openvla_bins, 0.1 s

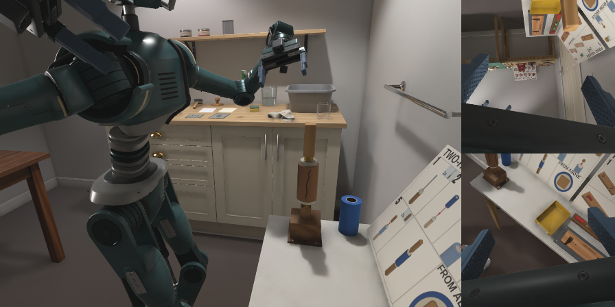R -151 -130 349, 75 53 40, 50 -5 -87, 110. L 144 -216 790, -10 82 -56, 90 -17 -41, 110. Base. Camera 1291, -4 -94 -34

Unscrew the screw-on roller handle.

130 130 129 129 129 130 167 128 129 126 129 131 127 162 128 128 128
